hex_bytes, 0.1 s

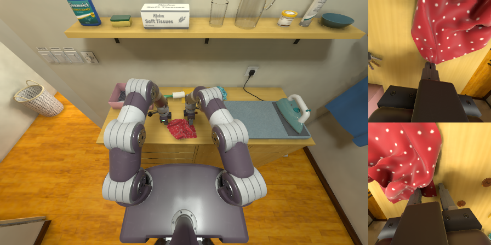R 44 776 509, 1 100 -7, -14 7 99, 46. L -130 758 479, 0 100 0, 0 0 -100, 2. Base. Head 0 57. Camera 1673, 0 84 54, 100 0 0

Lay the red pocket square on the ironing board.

7FB80280A800800800828800800800800800800FC4800800800800800
